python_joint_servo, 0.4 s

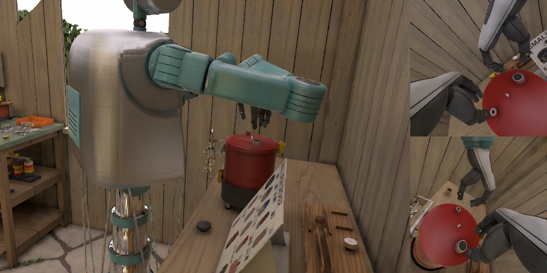R joints 78 45 -75 129 52 -81 59, 424 -114 1142, 2 -1 -100, 92 38 1, 38, tips 15 20 124, 21 73 125, 4 73 125. L joints 57 13 -48 106 40 -92 25, 472 -3 1142, 2 -2 -100, -79 62 -3, 29, tips 15 -25 124, 21 -69 125, 4 -69 126. Torso joints 440. Base. Camera -324 -962 1401, 51 82 -27, 86 -52 6
right.servo_j([1.367, 0.783, -1.309, 2.250, 0.911, -1.415, 1.029])
right.gripper.move(0.038)
right.move_thumb(0.015, 0.020, 0.124)
right.move_index(0.021, 0.073, 0.125)
right.move_middle(0.004, 0.073, 0.125)
left.servo_j([0.996, 0.223, -0.834, 1.851, 0.694, -1.603, 0.434])
left.gripper.move(0.029)
left.move_thumb(0.015, -0.025, 0.124)
left.move_index(0.021, -0.069, 0.125)
left.move_middle(0.004, -0.069, 0.126)
torso.move(0.440)
base.move(0.000, 0.000, 0.000)

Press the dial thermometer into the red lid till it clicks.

right.servo_j([1.370, 0.782, -1.306, 2.246, 0.917, -1.416, 1.027])
right.move_thumb(0.016, 0.020, 0.124)
left.servo_j([0.999, 0.221, -0.833, 1.851, 0.696, -1.606, 0.435])
left.move_thumb(0.015, -0.024, 0.124)
left.move_index(0.021, -0.068, 0.125)
base.move(0.000, 0.000, 0.004)
